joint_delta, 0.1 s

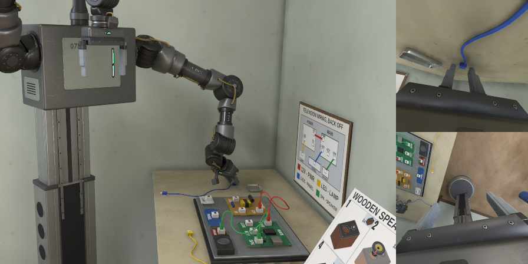R joints 151 14 -118 124 -46 42 -158, 372 -101 545, 0 0 -100, 0 -100 0, 110. L joints 51 60 -124 92 -59 -55 -126, 211 645 22, -6 70 -71, -100 -8 1, 30. Torso joints 924. Base. Camera 1452 -747 640, -71 67 -21, 68 73 2

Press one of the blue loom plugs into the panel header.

R500500500500500500501500 L496497498493511502493500 B500500500
